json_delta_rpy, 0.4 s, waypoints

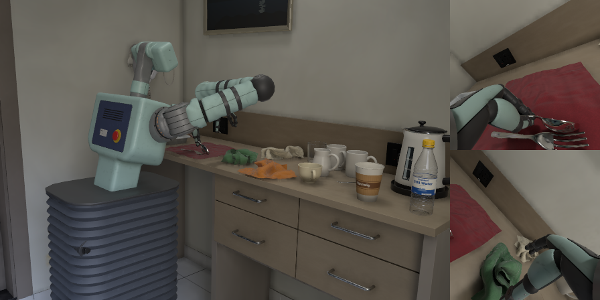R 464 -92 992, 17 0 -99, 99 -1 17, 81, tips 13 -10 103, 18 89 104, 3 90 105. L 503 129 885, 22 -21 -95, -83 -55 -7, 0, tips 10 -35 104, 18 -37 104, 4 -42 105. Base. Camera -797 -1386 1259, 68 70 -20, 72 -70 2

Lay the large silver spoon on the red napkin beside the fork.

{"right": {"position": {"x": 0.0, "y": -0.1, "z": 0.0}, "rotation": {"roll": -0.1, "pitch": 0.0, "yaw": 0.0}, "thumb": {"thumb_x": -0.1, "thumb_y": 0.1, "thumb_z": 0.0}, "index": {"index_x": 0.0, "index_y": -0.1, "index_z": 0.0}, "middle": {"middle_x": 0.0, "middle_y": -0.1, "middle_z": 0.0}}, "left": {"position": {"x": -2.5, "y": 8.2, "z": -11.9}, "rotation": {"roll": -0.2, "pitch": -0.2, "yaw": 0.1}, "thumb": {"thumb_x": 4.9, "thumb_y": -6.1, "thumb_z": -1.9}, "index": {"index_x": -0.7, "index_y": 1.2, "index_z": -0.5}, "middle": {"middle_x": 0.2, "middle_y": 2.6, "middle_z": -1.1}}, "base": {"forward": -0.1, "left": 0.0, "turn_left": 0.0}}
